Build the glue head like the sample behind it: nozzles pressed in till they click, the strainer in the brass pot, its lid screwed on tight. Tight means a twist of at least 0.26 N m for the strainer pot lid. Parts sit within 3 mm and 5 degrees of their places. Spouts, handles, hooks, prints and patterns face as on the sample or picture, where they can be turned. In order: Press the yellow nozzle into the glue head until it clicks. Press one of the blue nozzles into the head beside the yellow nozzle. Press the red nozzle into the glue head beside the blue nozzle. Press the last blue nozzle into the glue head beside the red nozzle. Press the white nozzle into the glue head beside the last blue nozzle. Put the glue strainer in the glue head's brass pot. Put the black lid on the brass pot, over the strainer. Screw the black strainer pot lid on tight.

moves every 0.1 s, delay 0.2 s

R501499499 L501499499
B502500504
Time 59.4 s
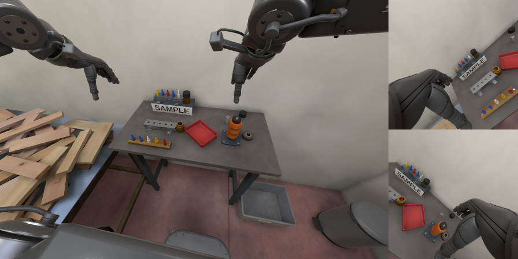C547 R528546331500600500519500598081t513490603i518589604m503590605r489590602l476588586e585494262 L431551344500600500481500402081t513510603i518411604m503410605r489410602l476412586e380520263

B506502515
R501500499 B512504531
B517506545
B522507556
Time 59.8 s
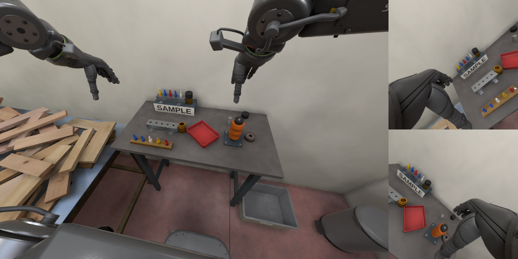C547 R528545331500600500519500598081t513490603i518589604m503590605r489590602l476588586e585494261 L431551344500600500481500402081t513510603i518411604m503410605r489410602l476412586e380520264

B525508565
B527509571
B527510572
L500499497 B527510569
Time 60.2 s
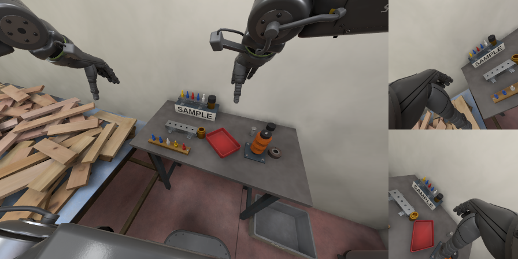C547 R528546331500600500519500598081t513490603i518589604m503590605r489590602l476588586e586494258 L431551344500600500481500402081t513510603i518411604m503410605r489410602l476412586e381520264

B525509564
B521507556
B516505544
B511503530
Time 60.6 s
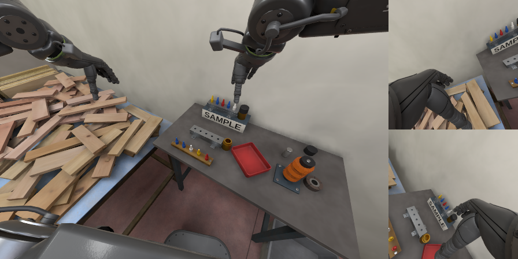C548 R528546331500600500519500598081t513490603i518589604m503590605r489590602l476588586e586494258 L431551343500600500481500402081t513510603i518411604m503410605r489410602l476412586e381520263

B506502515
hold
hold
hold
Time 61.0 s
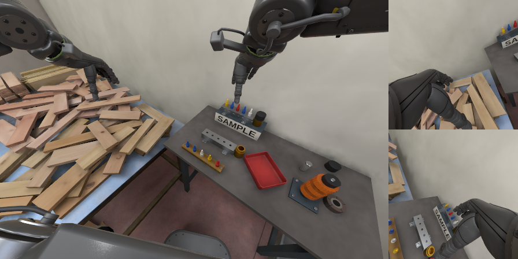C548 R528546330500600500519500598081t513490603i518589604m503590605r489590602l476588586e585494261 L431551343500600500481500402081t513510603i518411604m503410605r489410602l476412586e380520262

hold
hold
hold
Rr500497501
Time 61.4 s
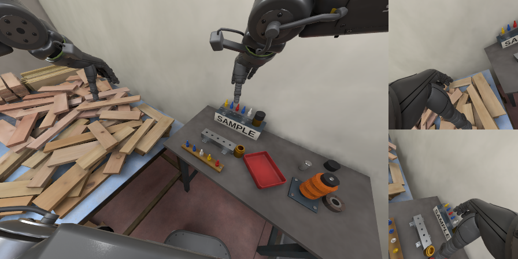C547 R528546331500600500519500598081t513490603i518589604m503590605r489590602l476588586e585494262 L431551344500600500481500402081t513510603i518411604m503410605r489410602l476412586e380520263

Ri501500500m501500500r500480500l501490505
Ri502500500r501451484l504464503
Rm502500500r502449462l506447484
Rr502467457l505457462
